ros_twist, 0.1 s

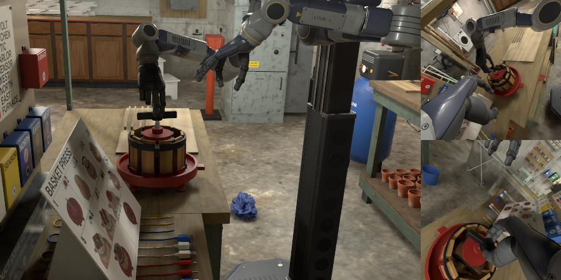R 534 113 228, -1 0 -100, -1 100 0, 23, tips 14 27 124, 23 65 126, 6 64 125, -10 43 56, -22 42 51. L 369 304 349, -1 0 -100, -70 72 1, 66, tips 15 -31 124, 21 -81 125, 4 -145 110, -15 -129 111, -32 -113 97. Base. Camera 752 1437 621, -26 -90 -34, -96 27 4

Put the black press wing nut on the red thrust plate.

right_twist: {linear: {x: 0.000, y: 0.002, z: -0.011}, angular: {x: 0.00, y: 0.00, z: 0.00}}
right_gripper: {position: 0.008}
right_thumb: {thumb_x: 0.000, thumb_y: 0.000, thumb_z: 0.000}
right_index: {index_x: 0.000, index_y: 0.000, index_z: 0.000}
right_middle: {middle_x: 0.000, middle_y: 0.000, middle_z: 0.000}
right_ring: {ring_x: 0.000, ring_y: 0.000, ring_z: 0.000}
right_little: {little_x: 0.000, little_y: 0.000, little_z: 0.000}
left_twist: {linear: {x: 0.000, y: 0.000, z: 0.000}, angular: {x: 0.00, y: 0.00, z: 0.00}}
left_gripper: {position: 0.066}
left_thumb: {thumb_x: 0.000, thumb_y: 0.000, thumb_z: 0.000}
left_index: {index_x: 0.000, index_y: 0.000, index_z: 0.000}
left_middle: {middle_x: 0.000, middle_y: 0.000, middle_z: 0.000}
left_ring: {ring_x: 0.000, ring_y: 0.000, ring_z: 0.000}
left_little: {little_x: 0.000, little_y: 0.000, little_z: 0.000}
cmd_vel: {linear: {x: 0.000, y: 0.000}, angular: {z: 0.00}}
